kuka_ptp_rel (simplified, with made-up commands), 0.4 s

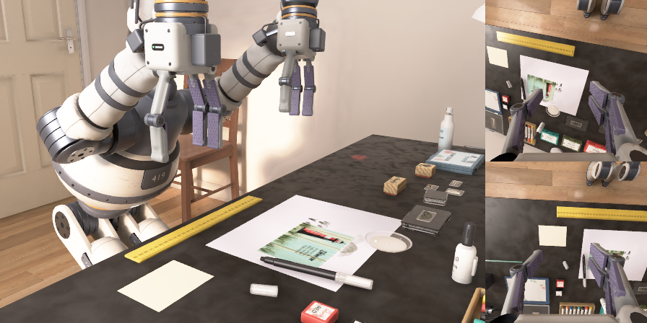R joints 165 -17 -80 59 57 -111 -48, 483 -321 177, 0 0 -100, -4 100 0, 80. L joints 165 6 86 59 -53 -97 69, 468 -19 185, 9 -21 -97, -18 96 -22, 79. Torso joints 238. Camera 874 -734 314, -57 78 -28, 81 59 1

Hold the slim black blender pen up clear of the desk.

R: PTP_REL {A1 -5.45, A2 0.90, A3 4.36, A4 -11.04, A5 4.36, A6 2.02, A7 9.55}
R: GRIP(36.1)
L: PTP_REL {A1 -5.79, A2 -2.12, A3 -0.37, A4 -3.54, A5 -4.81, A6 15.37, A7 7.76}
L: GRIP(36.1)
